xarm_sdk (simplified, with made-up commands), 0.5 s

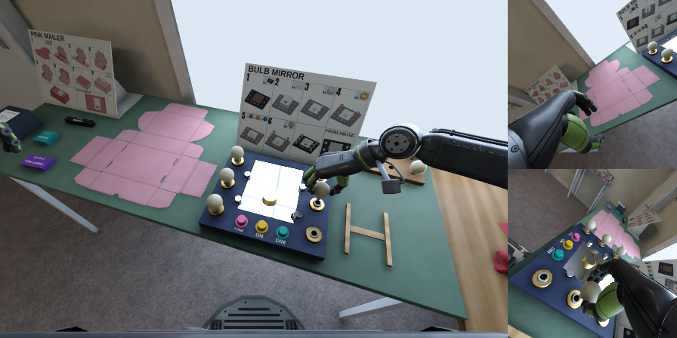R 414 -186 117, -1 0 -100, 24 97 0, 37, tips 15 22 124, 24 72 125, 7 75 125, -10 42 56, -22 42 51. L 361 484 310, 1 -1 -100, -98 19 -1, 45, tips 15 -16 125, 24 -77 125, 6 -77 125, -10 -40 66, -22 -39 59. Base. Head 0 52. Camera 97 1 612, 62 0 -78, 0 -100 0
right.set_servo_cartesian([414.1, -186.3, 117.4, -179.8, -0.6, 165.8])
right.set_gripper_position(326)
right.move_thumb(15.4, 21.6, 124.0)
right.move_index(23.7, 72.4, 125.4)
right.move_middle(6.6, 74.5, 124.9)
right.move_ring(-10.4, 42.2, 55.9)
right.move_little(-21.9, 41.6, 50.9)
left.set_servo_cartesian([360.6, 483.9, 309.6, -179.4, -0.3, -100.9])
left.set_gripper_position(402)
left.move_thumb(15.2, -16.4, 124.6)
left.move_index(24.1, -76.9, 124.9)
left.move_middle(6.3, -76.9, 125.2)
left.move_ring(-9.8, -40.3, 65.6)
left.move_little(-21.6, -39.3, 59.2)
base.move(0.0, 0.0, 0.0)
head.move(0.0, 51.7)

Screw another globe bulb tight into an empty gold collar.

right.set_servo_cartesian([411.2, -190.9, 105.0, -179.8, -0.6, 165.9])
right.set_gripper_position(195)
right.move_thumb(16.3, 36.4, 120.9)
right.move_index(22.8, 65.0, 124.1)
right.move_middle(6.5, 67.0, 123.0)
right.move_ring(-10.6, 42.5, 55.6)
right.move_little(-21.5, 41.6, 50.8)
left.set_servo_cartesian([360.5, 484.0, 309.6, -179.5, -0.4, -100.9])
left.set_gripper_position(398)
left.move_thumb(15.5, -16.7, 124.4)
left.move_middle(6.3, -76.4, 125.1)
left.move_ring(-9.8, -40.8, 65.1)
left.move_little(-21.4, -39.3, 58.9)
base.move(0.0, 0.1, 0.0)
